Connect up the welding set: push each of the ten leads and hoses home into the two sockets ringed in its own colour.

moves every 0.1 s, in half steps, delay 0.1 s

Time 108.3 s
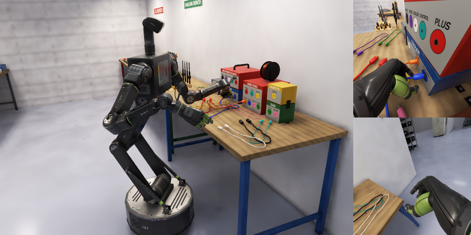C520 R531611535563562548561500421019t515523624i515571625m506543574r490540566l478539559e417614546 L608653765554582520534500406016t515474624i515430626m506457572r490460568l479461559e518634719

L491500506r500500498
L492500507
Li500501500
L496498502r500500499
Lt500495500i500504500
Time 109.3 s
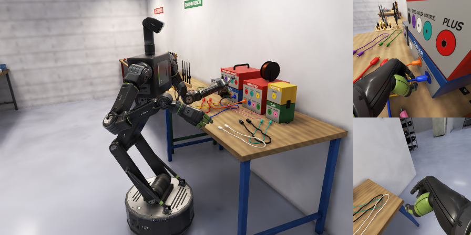C520 R531611535562562548561500421019t515523624i515571625m506543574r490540566l478539559e417614546 L606654767554582520534500406000t516464623i517442624m506457574r490460565l478461559e516635720

Lt500498501i500503501
Lt500490497i501510497m500500499r500500499l501500499
Lt503472488i505528487m500500497r500500497l501499498
Lt499500500i499500500m500499500r500500499l501500500
Lt500498499i500502499m500500501
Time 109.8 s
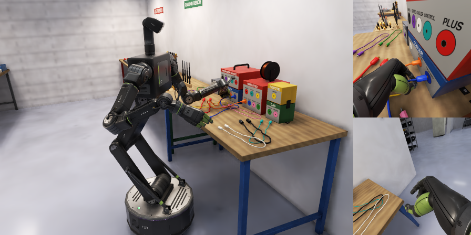C520 R531611535562562548561500421019t515523624i515571625m506543574r490540566l478539559e417614546 L606654767554582520534500406000t516459623i517448624m506457573r490460565l479461559e516635720

L499494502t502483493i503517492m500500499r500500499l500500499
L502492501t504475488i505524487m500500497r500500497l500500497
L505492504m500500497
L508492503t503481491i503521490m500500497r500500497l501499497
L510494503t504476488i505525486m500500497r500500497
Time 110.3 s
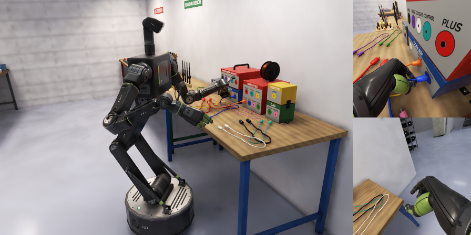C520 R531611535562562548561500421019t515523624i515571625m506543574r490540566l478539559e417614546 L606653767553582520534500406000t515457622i517448624m506456571r490460563l479461557e517635720

L512494504t501502501i500498500m500500504r500500504l500500504
Lt502487495i502513494m500500503r500500503l500501503
Lt505472485i506527484m500500499r500499500l499500500
Lt509459472i510540470r500500497l501500497
Lt508460472r500500497
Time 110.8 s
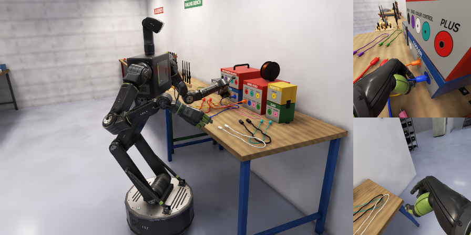C520 R531611535563561548561500421019t515523624i515571625m506543574r490540566l478539559e417614546 L606653767553582520534500406000t514456622i517447623m506456572r490460564l479461558e517635720

Lm500500497r500500497l501499498
Lm500500497l500499498
L513492502t509462473m500500497r500500497l500500498
L514492501m500500497r500499497l500500498
L519492501m500500497l500499498
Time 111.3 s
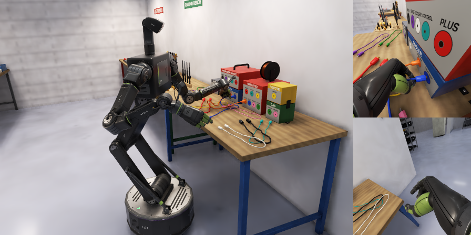C520 R531611535563561548561500421019t515523624i515571625m506543574r490540566l478539559e417614546 L607653767553582520534500406000t513454621i517446624m506456567r490460559l479460554e518634720

L525492503t509463474
L528492506m500499498r499499499l500499499
L532490507l500499499
Lr500499499
Lr500499499
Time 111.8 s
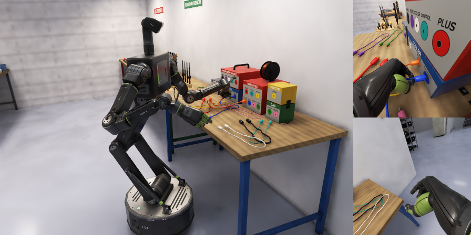C520 R530611535563561548561500421019t515523624i515571625m506543574r490540566l478539559e417614546 L607653767552583520535500406000t512452620i516445624m507455563r490458557l478459551e519633719

L530490507t510466476
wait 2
L531490505
L534488505
L534488505
L535488506
